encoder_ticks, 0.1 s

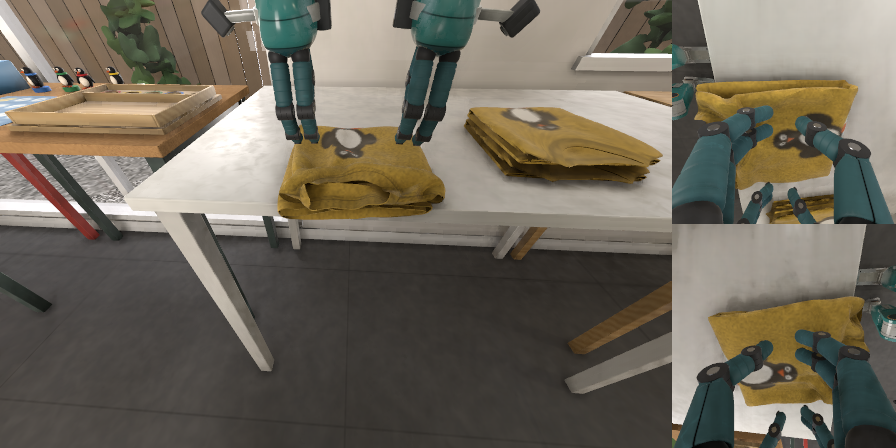R joints 103 51 -82 102 -97 75 78, 513 -77 71, 13 5 -99, -99 5 -13, 24, tips 0 -21 145, 12 20 147, -12 20 147. L joints 93 46 -67 101 -106 86 75, 511 62 70, 15 -5 -99, 99 0 15, 24, tips 0 21 146, 12 -20 146, -12 -20 147. Torso joints 424. Base. Head 3 42. Camera 185 5 183, 74 4 -67, 5 -100 0
3220,2625,1119,3205,942,2903,2933,24,0,-21,145,12,20,147,-12,20,147,3101,2569,1287,3202,842,3028,2898,24,0,21,146,12,-20,146,-12,-20,147,424,0,0,2048,2083,2527

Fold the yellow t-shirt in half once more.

3198,2603,1111,3162,932,2885,2901,24,0,-21,145,12,20,146,-12,20,147,3087,2547,1274,3152,831,3008,2868,24,0,21,146,12,-21,146,-12,-21,146,424,0,0,2048,2083,2527
